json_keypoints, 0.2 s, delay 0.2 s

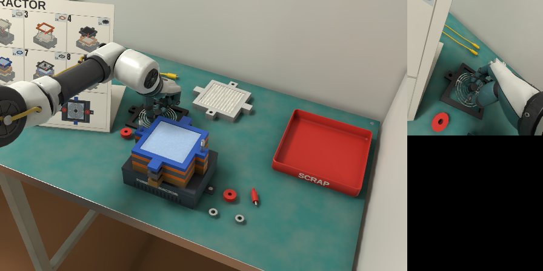R 607 -337 23, 0 0 -100, 100 -1 0, 30, tips 15 24 124, 24 69 125, 6 69 125, -10 40 65, -22 40 58. Base. Camera -125 -735 733, 68 25 -69, 39 -92 6
{"arm": {"points": [607.5, -337.1, 143.1, 582.2, -337.0, 23.1, 632.3, -337.3, 23.1], "thumb": [15.1, 24.1, 124.5], "index": [24.1, 69.3, 125.3], "middle": [6.0, 69.1, 125.4], "ring": [-9.6, 40.3, 65.0], "little": [-21.8, 39.6, 58.2]}, "base": [0.0, 0.0, 0.000]}

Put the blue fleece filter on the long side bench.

{"arm": {"points": [607.7, -337.6, 159.5, 581.4, -337.5, 39.5, 634.0, -337.9, 39.5], "thumb": [15.1, 19.6, 124.5], "index": [24.1, 73.8, 125.3], "middle": [6.0, 74.0, 125.4], "ring": [-9.6, 40.4, 64.9], "little": [-20.7, 39.6, 59.0]}, "base": [0.0, -0.1, 0.000]}
